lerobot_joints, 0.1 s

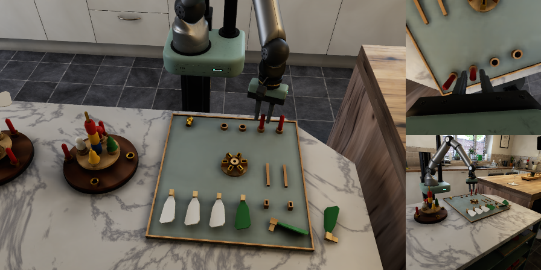R joints -54 30 -22 109 8 38 43, 462 277 926, 14 -4 -99, -26 -97 0, 26. Torso joints 522. Base. Camera 1302 162 1699, -69 -6 -72, -9 100 0
{"j1.pos": -53.8, "j2.pos": 30.3, "j3.pos": -22.3, "j4.pos": 109.1, "j5.pos": 8.2, "j6.pos": 37.5, "j7.pos": 43.4, "grip.pos": 24, "t1.pos": 521.6, "forward.pos": 0.0, "left.pos": 0.0, "turn_left.pos": 0.0}

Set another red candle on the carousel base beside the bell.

{"j1.pos": -53.8, "j2.pos": 30.3, "j3.pos": -22.3, "j4.pos": 109.1, "j5.pos": 8.2, "j6.pos": 37.5, "j7.pos": 43.4, "grip.pos": 0, "t1.pos": 521.6, "forward.pos": 0.0, "left.pos": -0.1, "turn_left.pos": 0.0}
